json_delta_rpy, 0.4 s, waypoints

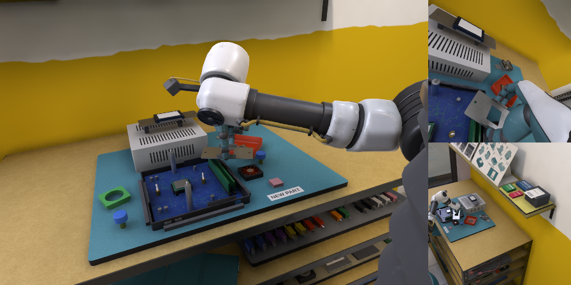R 375 -422 83, 0 0 -100, 16 -99 0, 52, tips 15 12 124, 24 79 125, 6 79 126, -10 43 56, -22 42 51. Base. Camera 234 118 356, 28 -86 -42, -96 -27 -7

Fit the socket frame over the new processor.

{"arm": {"position": {"x": 58.4, "y": 64.7, "z": 4.3}, "rotation": {"roll": -0.1, "pitch": 0.0, "yaw": 18.4}, "grip": 0.38, "thumb": {"thumb_x": 1.0, "thumb_y": 18.4, "thumb_z": -2.2}, "index": {"index_x": -0.5, "index_y": -9.0, "index_z": -1.3}, "middle": {"middle_x": -0.3, "middle_y": -9.1, "middle_z": -1.8}, "ring": {"ring_x": -0.1, "ring_y": 0.3, "ring_z": -0.2}, "little": {"little_x": 0.7, "little_y": -0.8, "little_z": 0.9}}, "base": {"forward": -0.1, "left": 0.0, "turn_left": 0.0}}
